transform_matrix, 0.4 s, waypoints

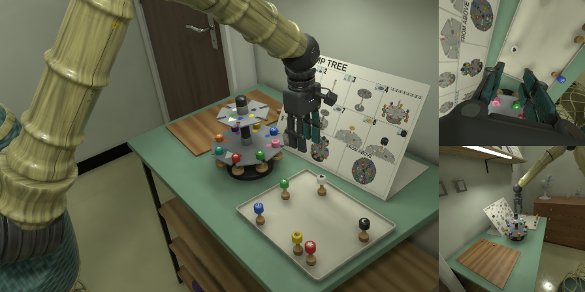R 714 -374 164, 0 0 -100, -100 4 0, 39. Base. Camera -14 -983 779, 51 67 -54, 73 -67 -15
matrix: -0.042 -0.999 -0.002 0.714 -0.999 0.042 0.003 -0.374 -0.003 0.003 -1.000 0.164; gripper: 0.039
base: 0.000 0.000 0.000

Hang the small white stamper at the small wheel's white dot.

matrix: -0.083 -0.997 0.001 0.716 -0.997 0.083 -0.005 -0.421 0.005 -0.001 -1.000 0.097
